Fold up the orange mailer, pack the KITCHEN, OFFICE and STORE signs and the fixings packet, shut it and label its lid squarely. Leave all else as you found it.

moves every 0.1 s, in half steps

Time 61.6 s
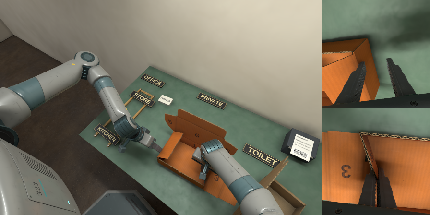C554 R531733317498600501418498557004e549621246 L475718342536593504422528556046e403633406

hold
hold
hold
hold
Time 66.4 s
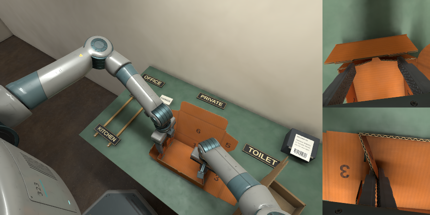C554 R530733318501600499418501557004e548621248 L486716346500600501552499585090e428609395

L485520481
L493518490499500501490
hold
hold
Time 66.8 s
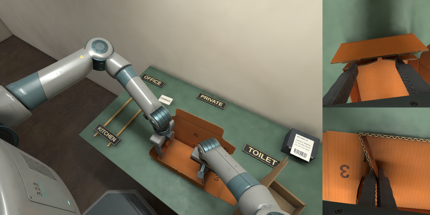C554 R530733318501600499418501557004e548621248 L485717344500600500553500585080e429610395

hold
hold
hold
R496504499500494500510
R499490501500490500500
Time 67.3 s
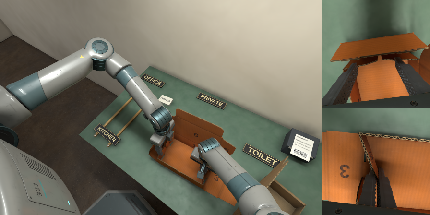C554 R530733317501600499417501556013e548622248 L485717344499600500553500585080e429611395

R500460500500490500500 L499512504500500497500
R500426503
R504400501
R507400498500498500522e511440483
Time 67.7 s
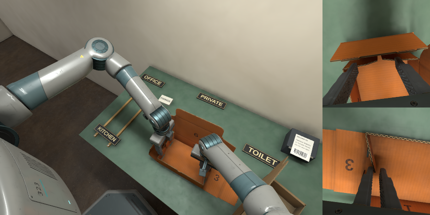C554 R530723318501600500415501553028e549617246 L485717344500600500553500585080e429611395

R524422495
R536452490500500500506
R539494487
R532532489
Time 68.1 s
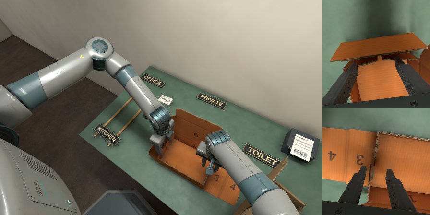C554 R536716316501600500415500553042e551610242 L485717344500600500553500585080e428611395

R518568492
R510588495500500500496
R503584497e491548519
R500570500500500500488
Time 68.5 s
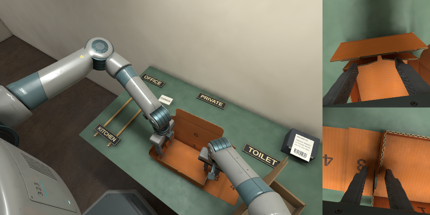C554 R538729315500600500415500553030e550618243 L485717344500600500553500585080e428611395

R500548500
R499532499500500500470
R499518499
R500512500
